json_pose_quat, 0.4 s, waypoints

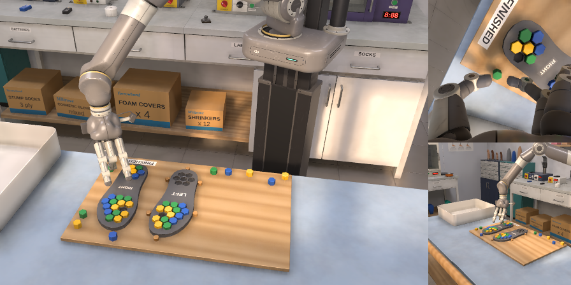R 622 -298 47, 6 9 -99, 57 81 10, 28, tips 0 -27 158, 30 123 159, 0 24 160, -30 124 157. Base. Camera 1385 535 862, -71 -42 -56, -52 86 1
{"arm": {"position": [0.622, -0.298, 0.047], "rotation": [0.015, 0.301, 0.952, 0.050], "gripper": 0.028, "thumb": [0.000, -0.027, 0.158], "index": [0.030, 0.123, 0.159], "middle": [0.000, 0.024, 0.160], "ring": [-0.030, 0.124, 0.157]}, "base": [0.000, 0.000, 0.000]}

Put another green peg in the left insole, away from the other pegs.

{"arm": {"position": [0.624, -0.301, 0.034], "rotation": [0.014, 0.294, 0.955, 0.048], "gripper": 0.019, "thumb": [0.000, -0.023, 0.158], "index": [0.030, 0.125, 0.157], "middle": [0.000, 0.018, 0.160]}}
